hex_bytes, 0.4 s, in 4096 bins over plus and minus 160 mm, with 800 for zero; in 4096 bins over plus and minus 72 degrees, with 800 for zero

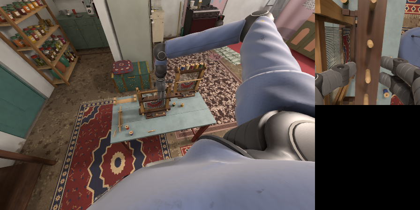R 19 649 563, 0 100 0, 19 0 -98, 34, tips 0 -28 176, 15 28 178, -15 28 178. Base. Head -23 53. Camera 995, 0 81 59, 100 0 0

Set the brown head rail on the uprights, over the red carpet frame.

6A06D950F800800800DF5800800800800800800800800800800800800800800
